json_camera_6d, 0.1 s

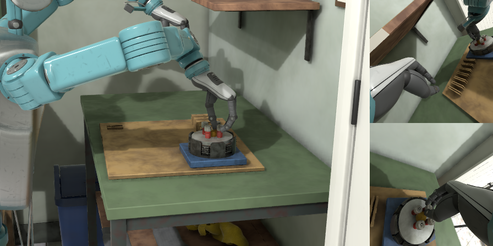R 88 5 1556, -2 96 29, 85 17 -49, 9, tips 14 35 124, 23 58 125, 7 60 125. L -19 -218 1830, 16 96 24, -95 8 31, 1, tips 16 -35 124, 16 -59 125, 7 -43 74. Base. Camera 561, 1 -96 -29
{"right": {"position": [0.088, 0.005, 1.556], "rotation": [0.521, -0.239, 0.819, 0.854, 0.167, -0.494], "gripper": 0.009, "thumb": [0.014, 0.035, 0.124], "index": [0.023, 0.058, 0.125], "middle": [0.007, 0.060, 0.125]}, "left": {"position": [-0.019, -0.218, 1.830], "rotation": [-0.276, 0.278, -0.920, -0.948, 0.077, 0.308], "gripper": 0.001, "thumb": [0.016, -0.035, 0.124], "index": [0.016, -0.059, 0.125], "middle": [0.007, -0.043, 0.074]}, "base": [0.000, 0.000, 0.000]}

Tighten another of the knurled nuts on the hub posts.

{"right": {"position": [0.088, 0.005, 1.556], "rotation": [0.730, -0.187, 0.657, 0.683, 0.226, -0.694], "gripper": 0.000, "thumb": [0.018, 0.052, 0.118], "index": [0.022, 0.051, 0.123], "middle": [0.006, 0.051, 0.122]}, "left": {"position": [-0.019, -0.218, 1.830], "rotation": [-0.277, 0.278, -0.920, -0.948, 0.077, 0.308], "gripper": 0.001, "thumb": [0.016, -0.034, 0.124], "index": [0.016, -0.059, 0.125], "middle": [0.007, -0.043, 0.074]}, "base": [0.000, 0.000, 0.000]}
